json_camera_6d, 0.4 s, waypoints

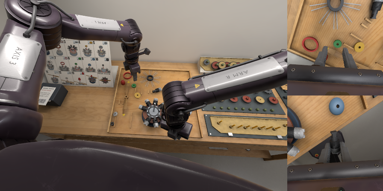R 142 176 552, 19 60 77, 85 29 -44, 23. L -58 -113 729, 0 53 85, 37 79 -49, 37. Base. Head 13 58. Camera 649, 0 -53 -85
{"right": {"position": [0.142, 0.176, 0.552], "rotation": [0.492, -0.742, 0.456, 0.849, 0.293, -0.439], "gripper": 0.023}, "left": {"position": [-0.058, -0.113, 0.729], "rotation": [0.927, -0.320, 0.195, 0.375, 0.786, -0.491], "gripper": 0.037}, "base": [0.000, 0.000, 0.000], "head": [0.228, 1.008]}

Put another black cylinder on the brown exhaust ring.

{"right": {"position": [0.080, 0.157, 0.541], "rotation": [0.713, -0.591, 0.377, 0.684, 0.471, -0.557], "gripper": 0.009}, "left": {"position": [-0.058, -0.113, 0.729], "rotation": [0.927, -0.320, 0.195, 0.375, 0.787, -0.491], "gripper": 0.037}, "base": [0.000, 0.000, 0.000], "head": [0.227, 1.008]}
